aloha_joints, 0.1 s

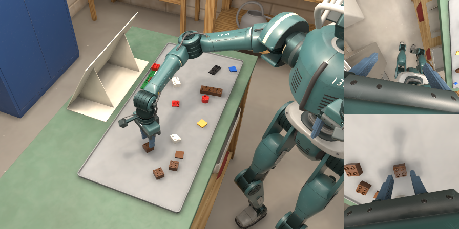R joints 67 49 -76 77 -104 82 26, 527 -333 53, 0 0 -100, 1 -100 0, 40. L joints -19 133 56 121 -41 91 -120, 296 192 404, 0 0 -100, 0 -100 0, 110. Torso joints 451. Base. Camera 908 391 1089, -38 -56 -74, -83 56 0
[-0.331, 2.321, 0.986, 2.110, -0.713, 1.580, -2.098, 1.00, 1.164, 0.854, -1.329, 1.338, -1.812, 1.439, 0.460, 0.37, 0.451, 0.000, 0.000, 0.000]

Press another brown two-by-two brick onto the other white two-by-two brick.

[-0.331, 2.320, 0.985, 2.110, -0.713, 1.580, -2.099, 1.00, 1.159, 0.841, -1.331, 1.328, -1.820, 1.430, 0.472, 0.37, 0.451, 0.000, 0.000, 0.000]
